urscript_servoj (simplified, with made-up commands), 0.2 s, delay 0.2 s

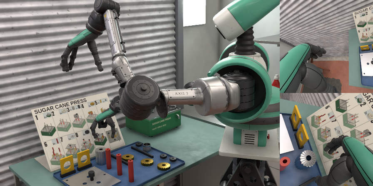R joints 48 25 -46 73 35 -62 22, 621 -137 131, 0 1 -100, 98 20 0, 66, tips 15 6 124, 23 87 125, 7 88 125, -10 40 66, -21 39 60. L joints 89 41 -44 95 62 -109 38, 505 208 526, 0 0 -100, -100 0 0, 96, tips 15 12 123, 21 -106 124, 4 -106 125, -13 -107 122, -28 -104 102. Torso joints 447. Base. Camera -48 1209 739, 33 -91 -26, -94 -33 -4
right: servoj([0.8421, 0.4304, -0.8078, 1.2775, 0.6057, -1.0841, 0.3788])
right: rq_move(80)
right: set_thumb([0.015, 0.006, 0.124])
right: set_index([0.023, 0.087, 0.125])
right: set_middle([0.007, 0.088, 0.125])
right: set_ring([-0.010, 0.040, 0.066])
right: set_little([-0.021, 0.039, 0.060])
left: servoj([1.5524, 0.7134, -0.7735, 1.6615, 1.0885, -1.8993, 0.6682])
left: rq_move(0)
left: set_thumb([0.015, 0.012, 0.123])
left: set_index([0.021, -0.106, 0.124])
left: set_middle([0.004, -0.106, 0.125])
left: set_ring([-0.013, -0.107, 0.122])
left: set_little([-0.028, -0.104, 0.102])
set_torso([0.447])
set_base([0.000, 0.000, 0.0000])

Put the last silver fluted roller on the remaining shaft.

right: servoj([0.8455, 0.3318, -0.8435, 1.1629, 0.5614, -1.0080, 0.3708])
right: rq_move(78)
right: set_index([0.024, 0.087, 0.125])
left: servoj([1.5529, 0.7123, -0.7735, 1.6622, 1.0889, -1.9002, 0.6698])
